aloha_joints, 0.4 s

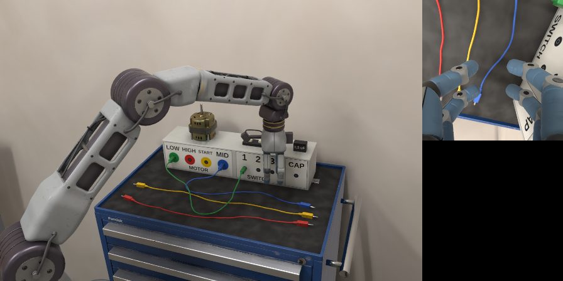R joints 35 40 68 0 72 -55, 831 -388 89, -1 1 -100, 94 33 0, 35, tips 19 -25 147, 18 26 146, -18 26 147, -18 -26 147. Torso joints 402. Camera -199 -690 737, 81 39 -44, 40 -91 -6
[0.618, 0.698, 1.194, 0.001, 1.258, -0.955, 0.28, 0.019, -0.025, 0.147, 0.018, 0.026, 0.146, -0.018, 0.026, 0.147, -0.018, -0.026, 0.147, 0.402]

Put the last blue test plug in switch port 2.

[0.698, 0.823, 1.028, 0.004, 1.294, -0.720, 0.28, 0.019, -0.025, 0.147, 0.018, 0.026, 0.147, -0.018, 0.026, 0.147, -0.018, -0.025, 0.147, 0.402]
